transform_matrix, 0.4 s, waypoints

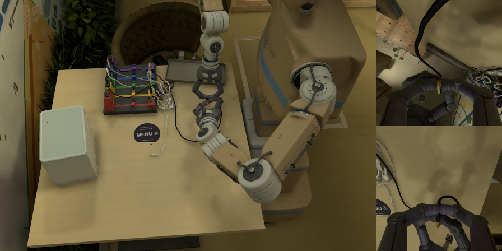R 313 57 85, 2 24 -97, -100 7 -1, 0, tips 0 -6 129, 0 6 130. L 312 67 92, -7 -94 -33, 86 11 -50, 3, tips 0 10 129, 0 -9 130. Base. Camera 429 899 1124, -3 -57 -82, -100 4 1
right matrix: -0.062 -0.998 0.023 0.313 -0.968 0.066 0.243 0.057 -0.244 -0.007 -0.970 0.085; gripper: 0.000; thumb: 0.000 -0.006 0.129; index: 0.000 0.006 0.130
left matrix: -0.511 0.857 -0.071 0.312 0.315 0.109 -0.943 0.067 -0.800 -0.504 -0.325 0.092; gripper: 0.003; thumb: 0.000 0.010 0.129; index: 0.000 -0.009 0.130
base: 0.000 0.000 0.000

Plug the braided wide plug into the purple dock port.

right matrix: -0.060 -0.998 0.022 0.313 -0.968 0.064 0.243 0.056 -0.244 -0.007 -0.970 0.085; thumb: 0.000 0.003 0.121; index: 0.000 -0.010 0.117
left matrix: -0.511 0.857 -0.070 0.313 0.315 0.111 -0.943 0.067 -0.800 -0.503 -0.326 0.092; gripper: 0.000; thumb: 0.000 -0.010 0.112; index: 0.000 0.024 0.099
